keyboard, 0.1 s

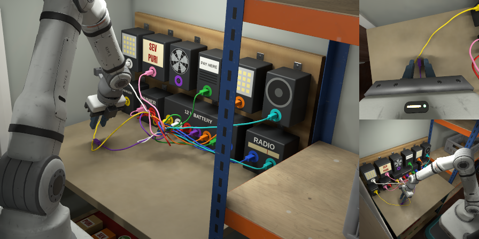R -233 594 1320, -32 87 38, 77 1 63, 25. Camera 667, 2 40 92, 100 -4 0

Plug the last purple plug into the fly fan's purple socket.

> f4 q1
